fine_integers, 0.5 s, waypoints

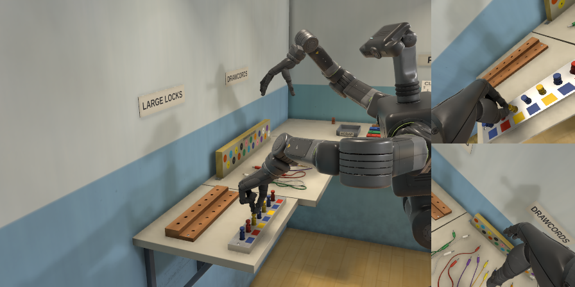R 480 -293 324, 0 0 -100, 100 0 0, 96, tips 15 -12 123, 21 106 124, 4 106 125, -13 107 122, -28 104 102. L 475 238 72, 0 0 -100, -99 16 0, 0, tips 14 -39 125, 17 -51 126, 6 -44 73, -10 -40 64, -21 -39 58. Base. Camera 266 1295 583, 28 -92 -28, -96 -28 -4
48037,-29276,32437,22209,22208,8,9600,1494,-1207,12305,2111,10565,12424,395,10633,12532,-1254,10669,12163,-2816,10436,10223,47542,23772,7195,-20331,23933,-13,0,1419,-3950,12508,1732,-5098,12555,643,-4368,7252,-976,-4040,6435,-2091,-3941,5819,0,0,0

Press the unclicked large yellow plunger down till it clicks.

47965,-29312,32442,22212,22208,28,9600,1492,-1200,12307,2112,10562,12425,393,10631,12533,-1256,10665,12164,-2817,10434,10224,47483,23713,7280,-20316,23935,8,23,1561,-5140,12157,1831,-4187,12254,643,-4374,6873,-972,-4037,6064,-2094,-3940,5541,-14,2,-2
